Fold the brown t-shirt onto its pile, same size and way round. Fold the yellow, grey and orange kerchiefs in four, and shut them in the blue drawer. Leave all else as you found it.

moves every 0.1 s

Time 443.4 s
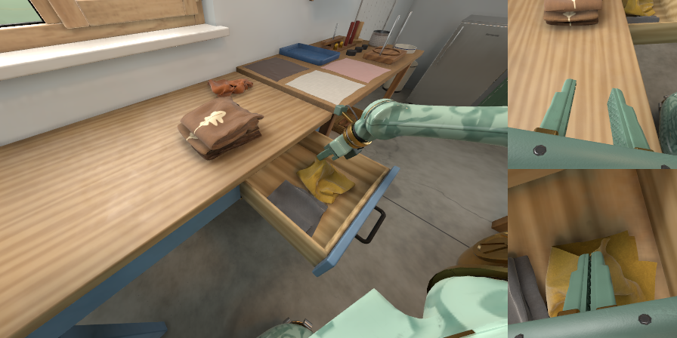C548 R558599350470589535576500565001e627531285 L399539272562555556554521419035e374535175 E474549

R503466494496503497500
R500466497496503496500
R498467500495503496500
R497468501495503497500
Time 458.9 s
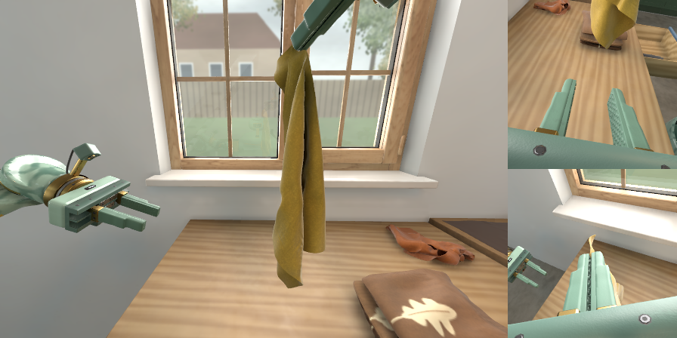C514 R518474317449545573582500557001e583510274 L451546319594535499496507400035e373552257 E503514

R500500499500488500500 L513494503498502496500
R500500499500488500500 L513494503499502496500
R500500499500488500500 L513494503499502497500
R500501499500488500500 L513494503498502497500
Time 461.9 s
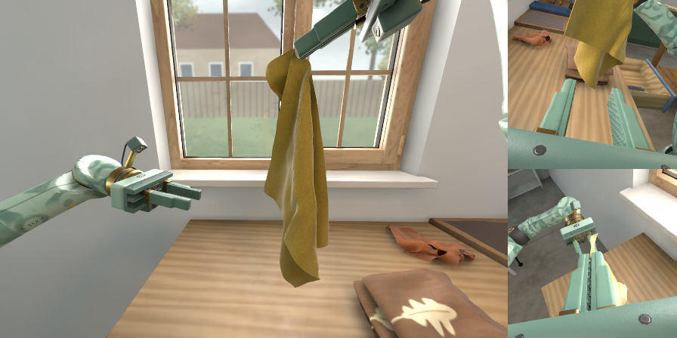C514 R518477317418545535539500592001e581519281 L471539324597519487487500401035e384554272 E503514

R500500497500496500500 L505498501500504500500
R499500496500494500500 L507498501500505500500
R499499495500492500500 L508498502500506500500
R500499494500492500500 L509497502500506500500
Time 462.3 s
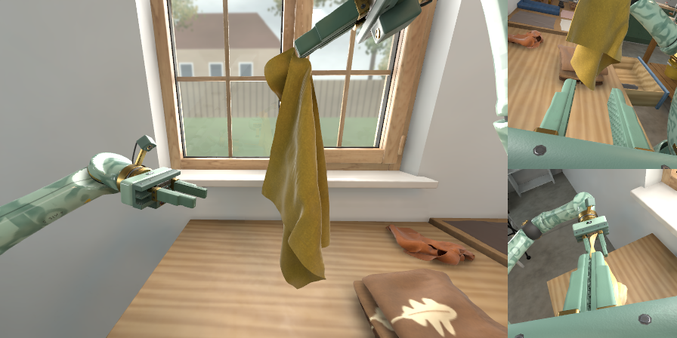C514 R518477316415545528531500595001e580519281 L473539325596519480480500402035e388553276 E503514

R500499493501492500500 L510497503500506500500
R500499494500491500500 L510498503500507500500
R499499494500491500500 L509498503500507500500
R500500494500492500500 L509497503500506500500
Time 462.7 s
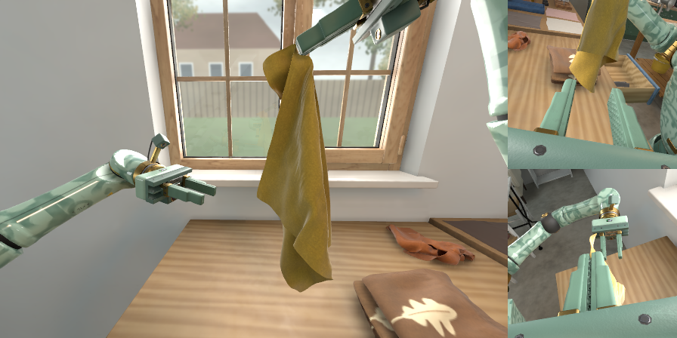C514 R517477314412545517519500598001e579519281 L477538327594519471470500404035e396551282 E503514

R500499494500492500500 L509497502501506500500
R500499494500491500500 L510497502501507500500
R500499494500491500500 L509498503500507500500
R500499494500492500500 L509498503500507500500
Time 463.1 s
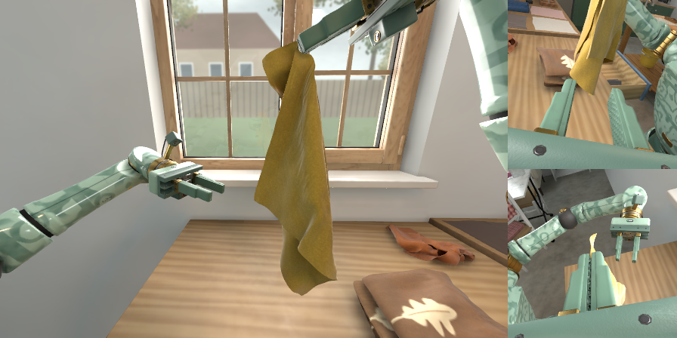C514 R517477312411545505506500600001e577518281 L481537328590519461460500408035e403549287 E503514

R500499494500493500500 L508497502500506500500
R500499494500493499500 L508497501500505500500
R500500496500495499500e494498500 L506498501500504500500
R500500497500496500500e492501502 L504499500
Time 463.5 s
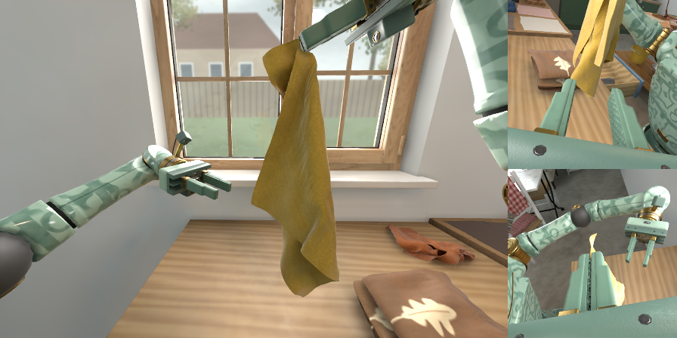C514 R517477310411545498497500600001e575517281 L484537330587519455454500411035e411547290 E503514

L502499499500501500500
hold
hold
hold
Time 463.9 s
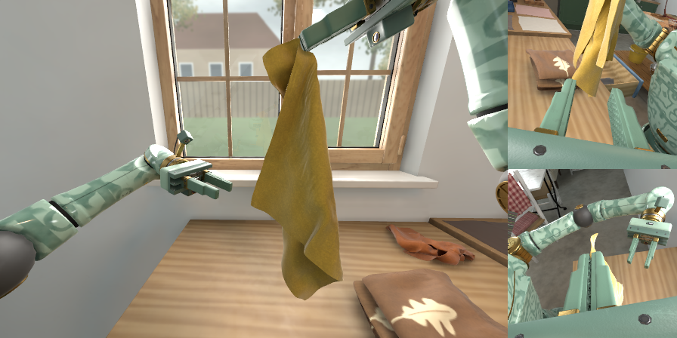C514 R518477310411545496496500600001e574517281 L484536329587519454453500412035e412547290 E503514

hold
R500499499
hold
hold
hold
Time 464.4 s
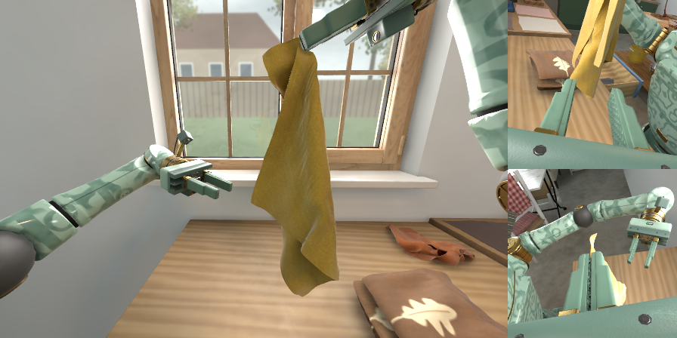C514 R518477310411545496496500600001e574517281 L484536329587519454453500412035e412547290 E503514

hold
hold
hold
hold
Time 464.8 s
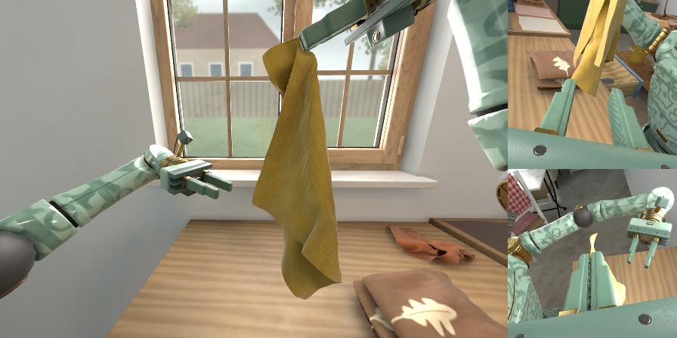C514 R518477310411545496496500600001e574517281 L484536329587519454453500411035e412547290 E503514

L502499497500499500500
L504499494500497500500
L506498491501495500500
L509498489501494500500
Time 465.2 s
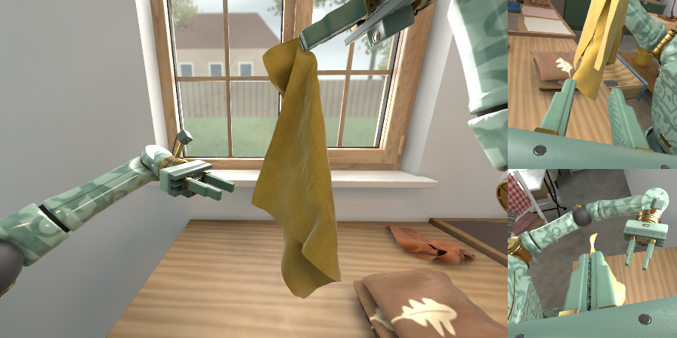C514 R518477310411545496496500600001e574517281 L486536327589519459458500409035e408548289 E503514

L512498487500493500500
L515499486499492500500
L516499488500493500500
L517500490500494500500
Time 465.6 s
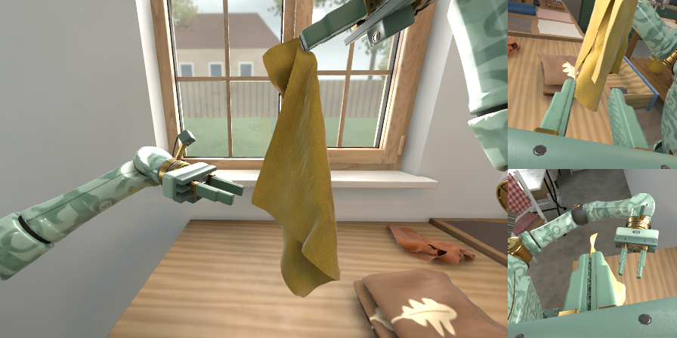C514 R518477310411545496496500600001e574517281 L492536323592519467467500406035e402551286 E503514

L518501491e498500499
L518502491
L517503493
L516503495
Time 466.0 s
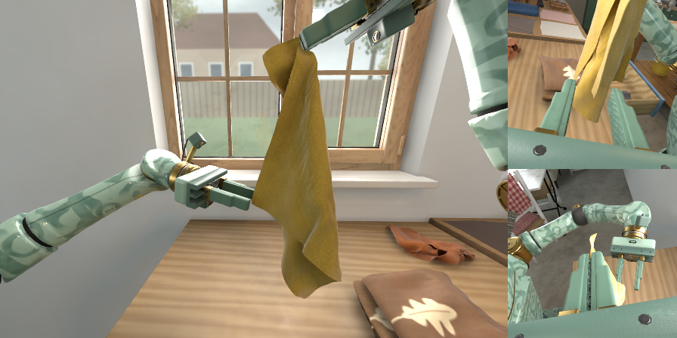C514 R518477310411545496496500600001e574516281 L500537319593519470469500405035e403552286 E503514

L513502496
L508501497
L504501498
hold
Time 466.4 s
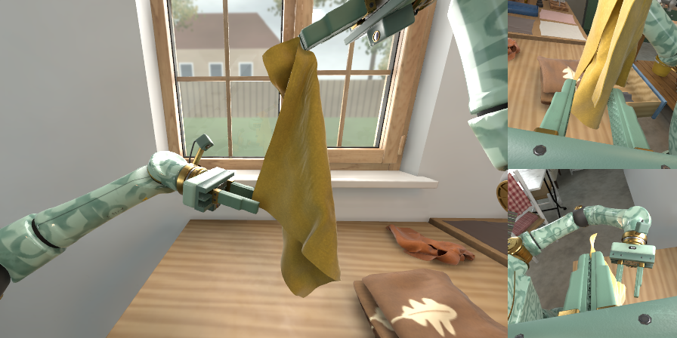C514 R517477310411545496496500600001e574516281 L504538319593519470469500405035e405552287 E503514

hold
hold
L500499499500500500483
hold
hold
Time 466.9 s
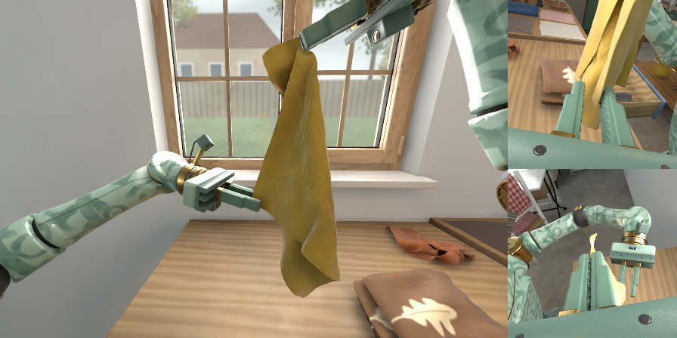C514 R517477310411545496496500600001e574516281 L504538319593519470469500405018e405552287 E503514

hold
L500499499500500500482
hold
hold
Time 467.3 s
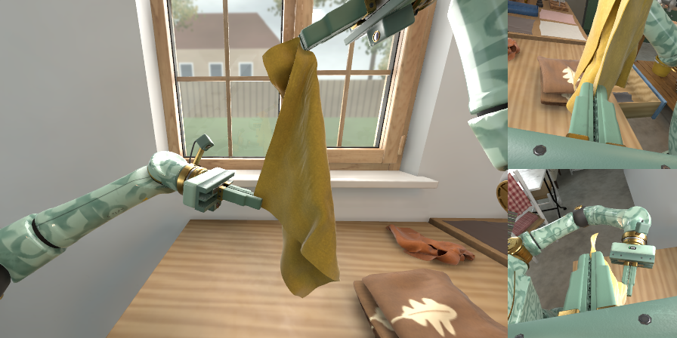C514 R518477310411545496496500600001e574516281 L504538319593519470469500405002e405552287 E503514

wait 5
R501500499 L497498500502499501500
R501501500500501500500 L493496500503498502500
R502502501 L488494500504497504500
R504502501501502501500 L485493500506495505500
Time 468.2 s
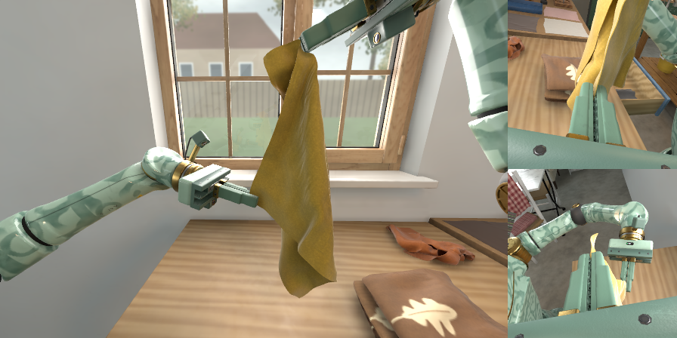C514 R518477310411545497497500600001e574517281 L502537319594522472471502404002e402550286 E503514

R505503501 L482491500507494506500
R505505502500502502500 L481490500508494507500
R504506502 L480489500508494508500
R505507502500502501500 L481489500508494508500
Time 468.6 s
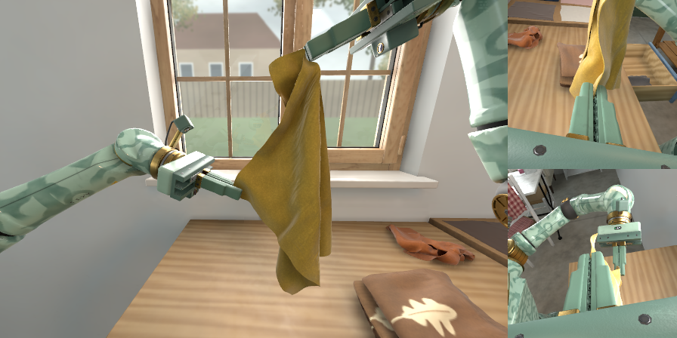C514 R520480312410543500500500600001e577521283 L493533319593534484480510403002e396544282 E503514

R505507502500502501500 L482488500509493507500
R505508502500502501500 L483488500509493507500
R504508502500502501500 L485488500509493507500
R503509501500502502500 L486488501508494508500
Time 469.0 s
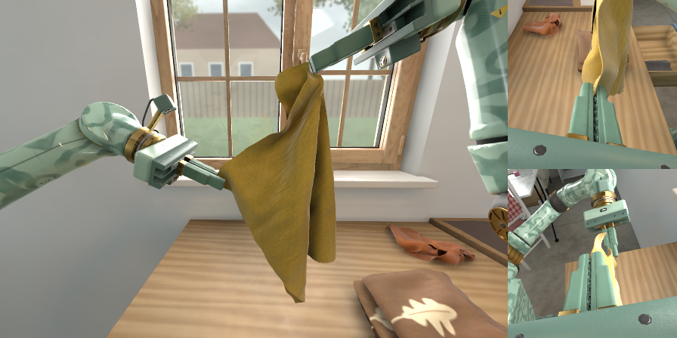C514 R522483313409542503503500600001e579526284 L486528320589545498488521403002e391538277 E503514

R503509501500502502500 L488488500508494508500
R504510502500502501500 L490487500508493507500
R504511502500502501500 L491487500509493507500
R504512502500502502500 L491487500509493508500
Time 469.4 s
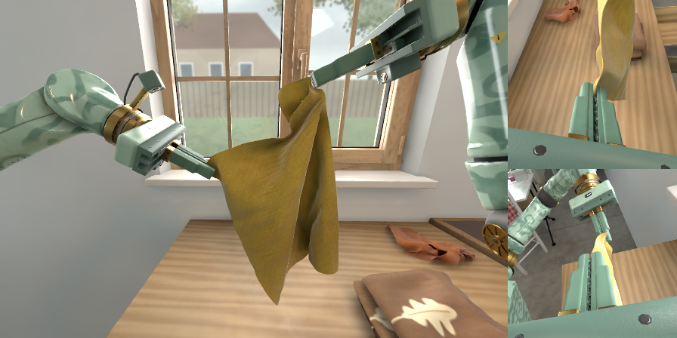C514 R523487314409540506506500600001e581533286 L482524320584553510493529405002e389531273 E503514

R504514502500502502500 L491487499508493508500
R504515501500501502500 L491485499508493507500
R503515501500501502500 L491485499509493507500
R503516502501502502500 L492486500509494507500
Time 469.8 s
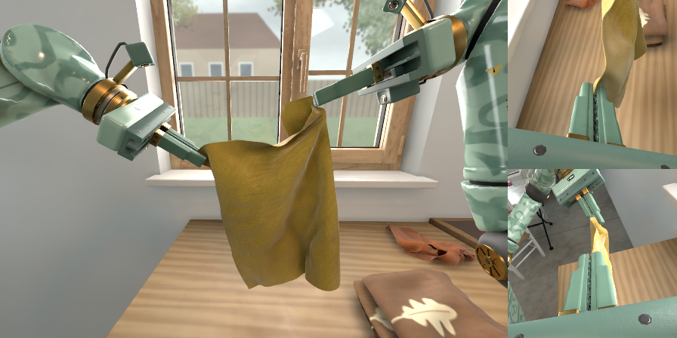C514 R524493315408538508509500600001e583541287 L478518320576559525499540408002e389525269 E503514

R503517502 L492485499508494508500
R503518501500501502500 L493485499508493508500
R503518501500501502500 L493485499509493507500
R503518501500502502500 L494484499509493507500e502482489
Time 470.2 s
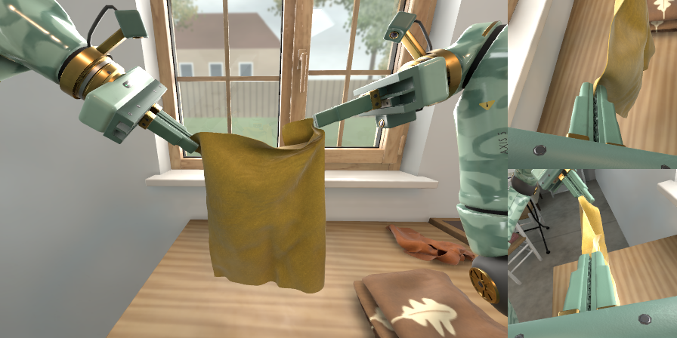C514 R526501316407535511511500599001e585551288 L474512320566564539502551414002e389518266 E503514

R502517501 L494484499508493507500
R501517501500501502500 L496483499508493507500
R501518501500502502500 L496484500509493508500e507487496
R501517501500502502500 L497484500509494508500e508489499
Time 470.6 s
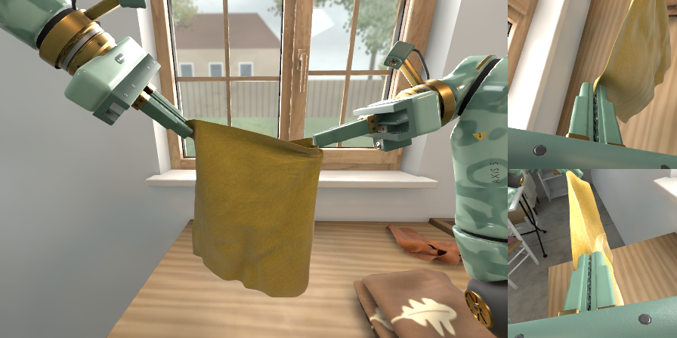C514 R526510317406532514514500599001e586560287 L472505320554565554504562422002e391511263 E503514

R499516501500501502500 L498483499508494507500e509491501
R495515500501500502500 L500482498508494506500e511490502
R492516501501500502500 L502483499508494506500e512490502
R489515501500500502500 L503482499508494507500e514488502
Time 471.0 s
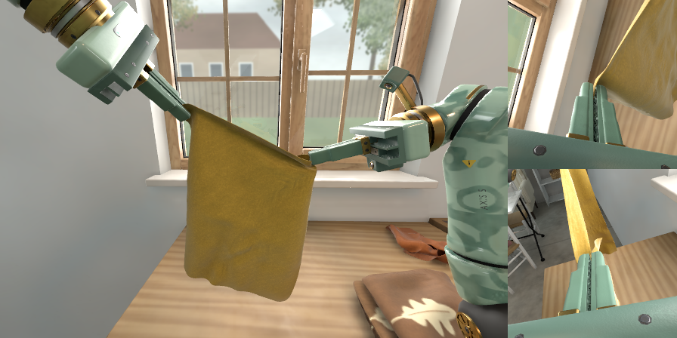C514 R525517318406529515516499599001e584569286 L472498320542562566504571430002e396507263 E503514

R486515501500500502500 L504482499507494507500e516488502
R483515500500499502500 L506482499507494506500e517488502
R481516501500500502500 L507482499508494506500e518487501
R479515501501500502500 L508481499508494506500e519487501
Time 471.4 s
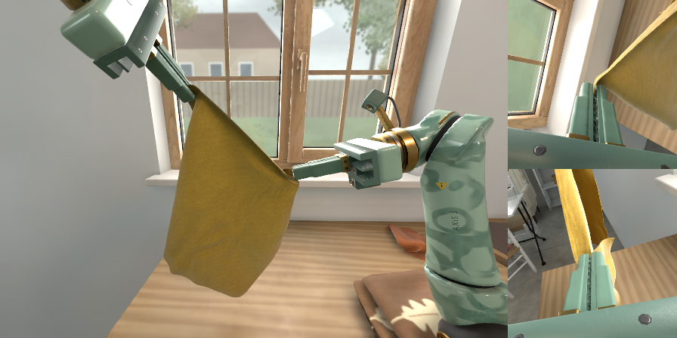C514 R518524318405527515515500599001e577576286 L474491320530559575502578438002e403502264 E503514

R477515500501500502500 L509481498508494506500e520487501
R476520503499500502500 L511483501508494507500e521487500
R480522509498500502500 L514487507506495506500e520487497
R482512505500500502500 L512485504506495505500e518487494
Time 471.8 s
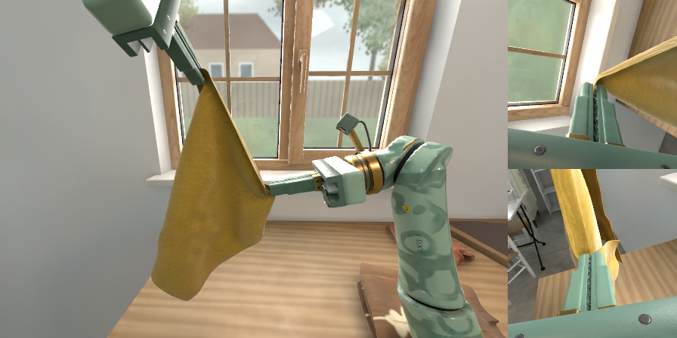C514 R509531319404524515516500599001e568584285 L477485321520554582500584445002e412497265 E503514

R484505498501500501500 L506483495506496503500
R489504498 L504487496504498503500
R495504501500500500500 L502494500502499501500
hold
